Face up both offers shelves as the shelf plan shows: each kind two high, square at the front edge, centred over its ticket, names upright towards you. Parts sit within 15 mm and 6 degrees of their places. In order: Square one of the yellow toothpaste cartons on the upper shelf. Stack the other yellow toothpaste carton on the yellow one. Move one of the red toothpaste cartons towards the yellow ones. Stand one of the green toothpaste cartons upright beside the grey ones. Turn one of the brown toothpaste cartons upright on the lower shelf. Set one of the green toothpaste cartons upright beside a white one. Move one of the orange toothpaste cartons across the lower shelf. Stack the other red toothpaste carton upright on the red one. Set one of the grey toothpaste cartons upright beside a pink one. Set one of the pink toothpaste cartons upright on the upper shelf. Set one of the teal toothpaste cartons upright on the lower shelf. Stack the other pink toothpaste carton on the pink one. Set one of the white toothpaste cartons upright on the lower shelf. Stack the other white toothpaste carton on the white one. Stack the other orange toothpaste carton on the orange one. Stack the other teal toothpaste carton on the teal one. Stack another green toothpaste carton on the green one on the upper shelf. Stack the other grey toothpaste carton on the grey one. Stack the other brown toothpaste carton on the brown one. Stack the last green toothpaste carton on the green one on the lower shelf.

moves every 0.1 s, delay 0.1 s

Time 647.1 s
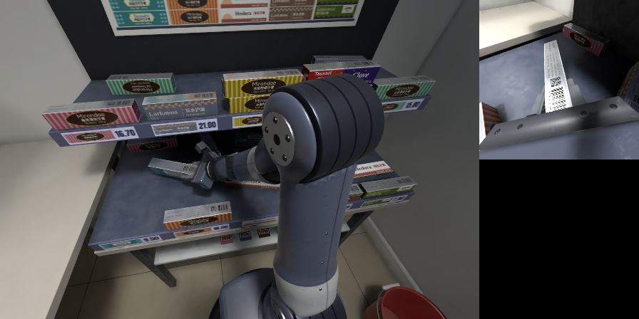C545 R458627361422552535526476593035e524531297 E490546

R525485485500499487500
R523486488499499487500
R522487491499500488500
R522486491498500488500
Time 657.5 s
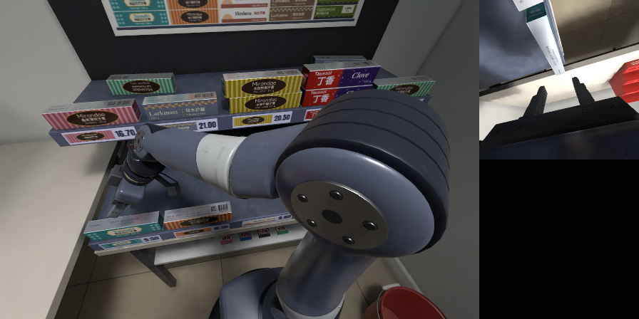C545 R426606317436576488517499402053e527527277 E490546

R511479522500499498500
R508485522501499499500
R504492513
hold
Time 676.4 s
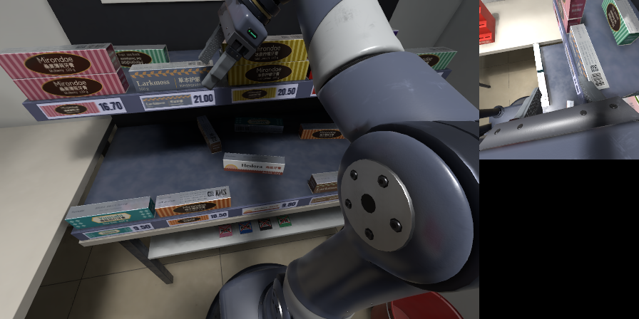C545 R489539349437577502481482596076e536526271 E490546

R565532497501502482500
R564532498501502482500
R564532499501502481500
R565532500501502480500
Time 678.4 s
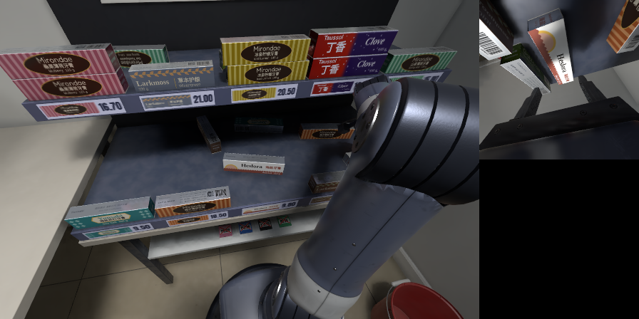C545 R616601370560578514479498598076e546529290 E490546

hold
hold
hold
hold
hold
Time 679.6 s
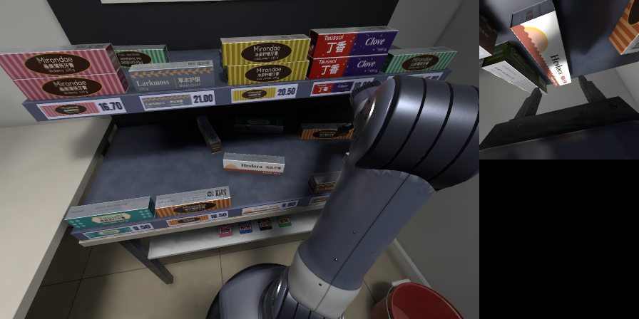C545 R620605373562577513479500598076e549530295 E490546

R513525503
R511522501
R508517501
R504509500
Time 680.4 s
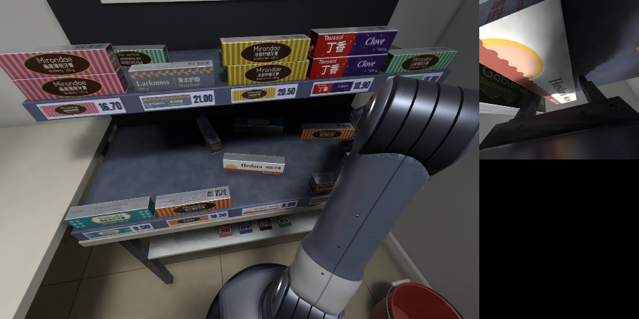C545 R626619374562577513479500598076e554534302 E490546

R500499500500500500460
R500499499500500500460
R500500499500500500460
R500500499500500500490
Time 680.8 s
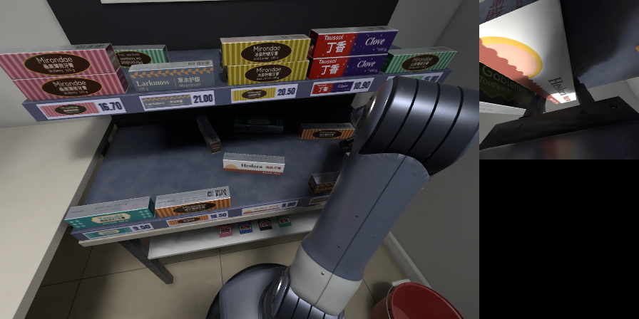C545 R626619375562577513479500598053e554534302 E490546

R500500500500500500490
R500500500500500500490
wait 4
R498491499503502500500
R495482498507504502500
R488478496514508504500
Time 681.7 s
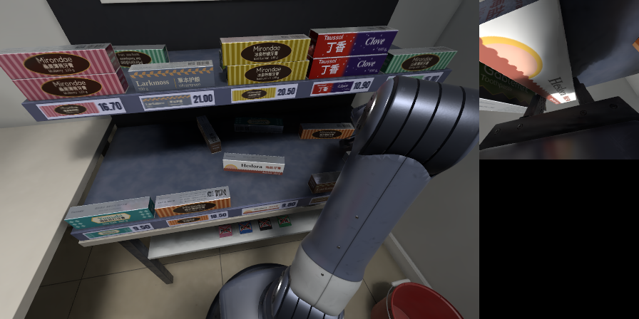C545 R626617374562577514481497598052e554533301 E490546

R483479494521513507500
R477479494527517511500
R474478494531520514500
R472478495532521516500
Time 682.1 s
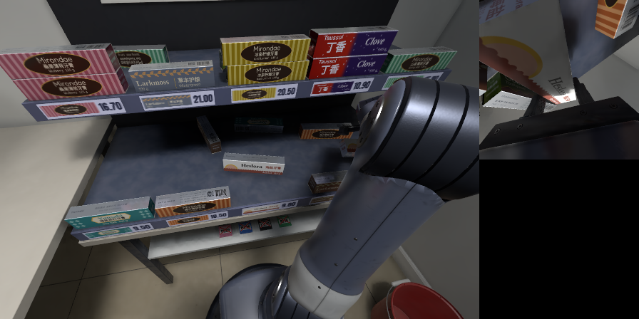C545 R617608372557578528505463593052e548529290 E490546

R471480497531521517500
R471483498530521519500
R471485498529521521500
R472489498528522524500
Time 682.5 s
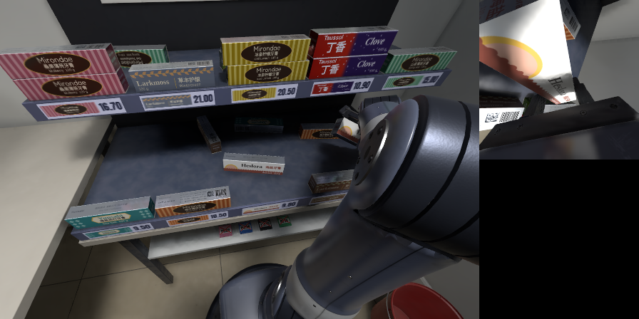C545 R605600371548574547546433559052e540526276 E490546

R473493498527522525500
R474498498525522527500
R475501497523522528500
R477504497520521527500
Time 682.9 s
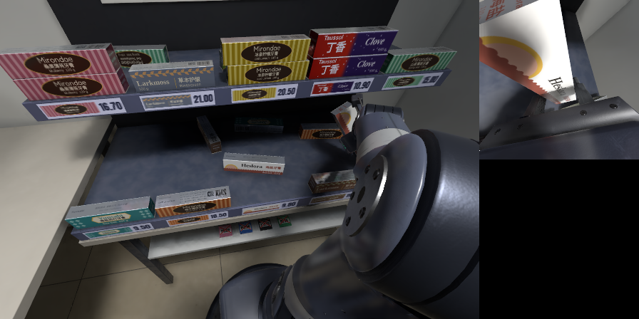C545 R595598370539570559579442517052e534526266 E490546

R480505497517517524500
R485505498513513520500
R489504498509510516500
R494503499505506509500
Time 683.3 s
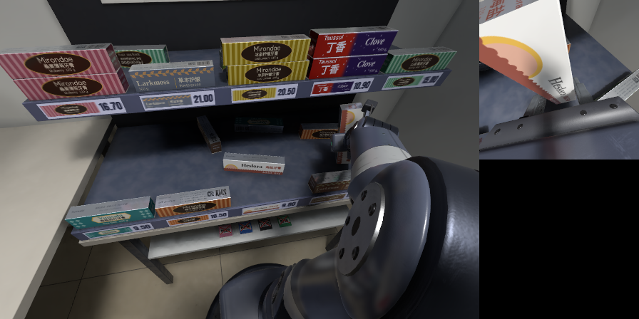C545 R585600369530567568595478480052e532526261 E490546

hold
hold
R500499500
R499500499501500501500
R495504499504504507500
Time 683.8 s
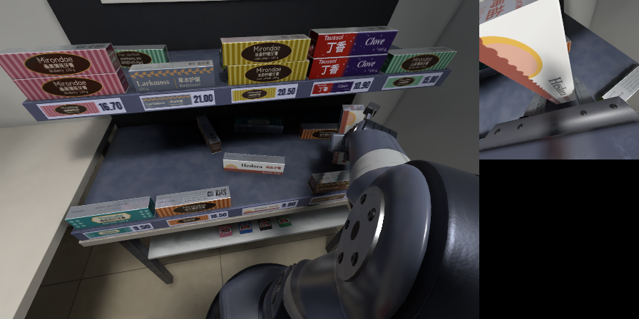C545 R584600368529566569596484476052e531526260 E490546

R492509498506508512500
R493513498505507510500
R496515499503503506500
R498511500
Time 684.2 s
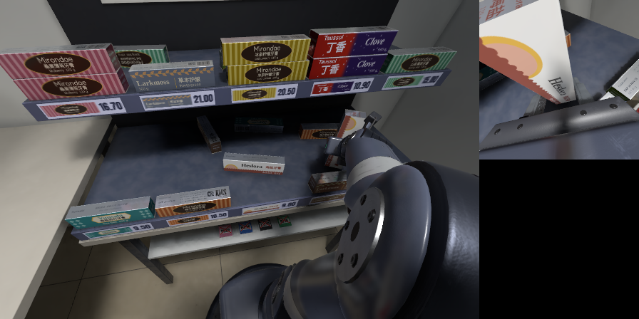C545 R581605368526565572594499467052e531526260 E490546

R500506500500501500533
hold
R500501500500500500500
hold
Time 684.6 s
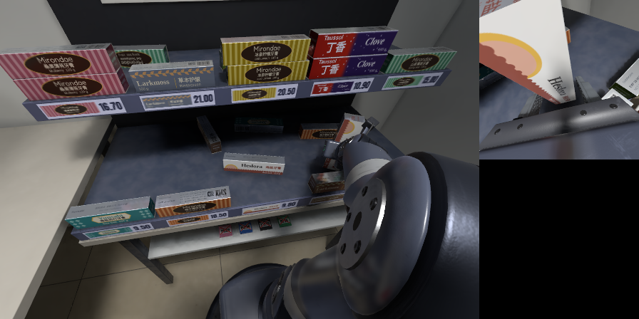C545 R581607368526565572594500466072e532526262 E490546

hold
hold
R500500500500499500500
R500500499500496500500
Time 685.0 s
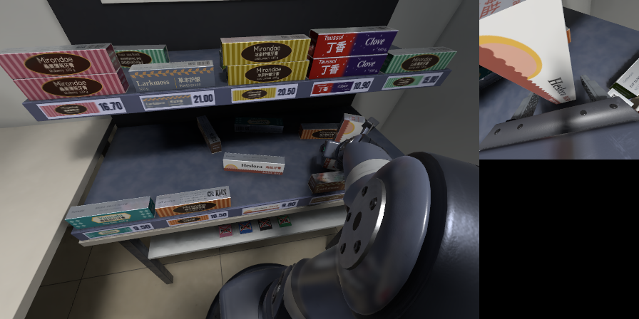C545 R581607368526565572594500466085e532526262 E490546

R501499499500493500500
R501498500501489500500
R500497501502483500500
R499496501503476500500
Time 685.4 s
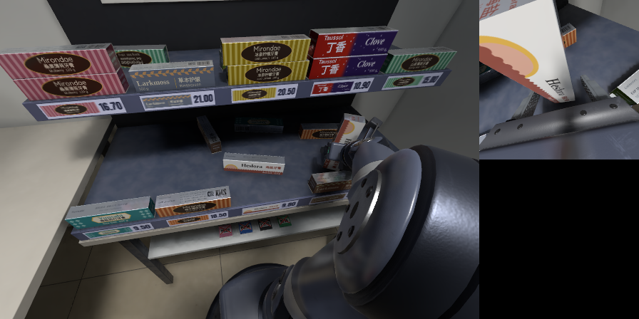C545 R581607367516564575598501479085e532526263 E490546

R499495501504470500500
R500494501505467500500
R500494500504466501500
R499495500504465501500
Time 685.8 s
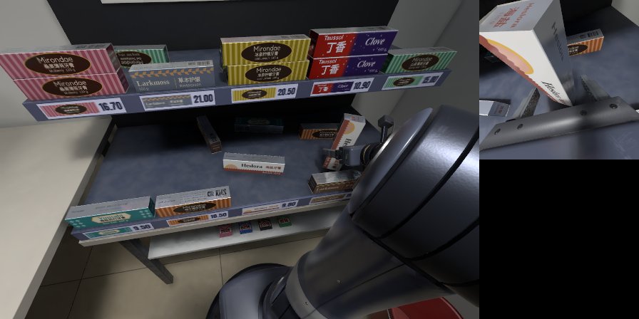C545 R581604368480559578597501524085e538526271 E490546

R499495500504465502496
R499495499503466503500
R499495499503466503493
R499496499502467503500
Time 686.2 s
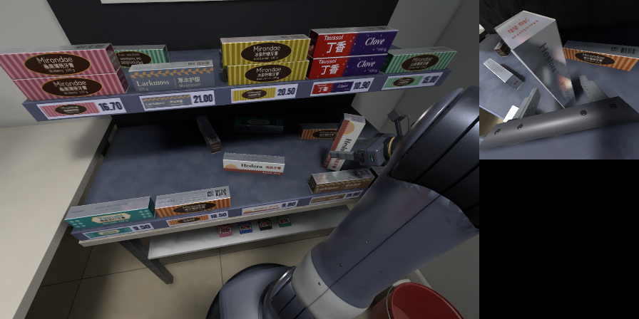C545 R581602368442554561572501569077e555529284 E490546

R499496499502470503490
R499496500501476503500
R499497500501482502460
R499499500501491501460
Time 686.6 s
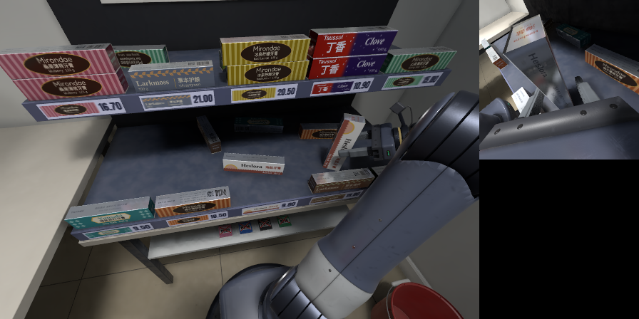C545 R581600367420550533539501592060e568536297 E490546

R499499500500497501460
R499499499500500500460
R500500499500500500462
hold
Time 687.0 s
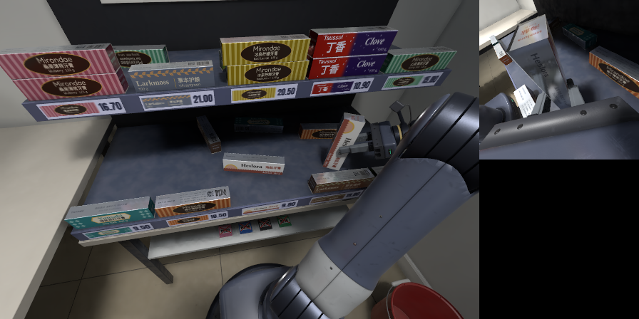C545 R580600367418550529534501594033e570538299 E490546

R500500500
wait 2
R497492499500500498500
R493485497501500494500
R483484492502499487500
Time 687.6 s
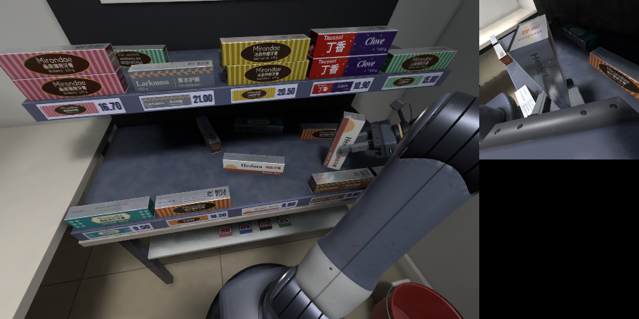C545 R580598367419552529534500594032e569537299 E490546

R475488488502499481500
R467490486502498475500
R464491484502496471500
R463491484502495470500
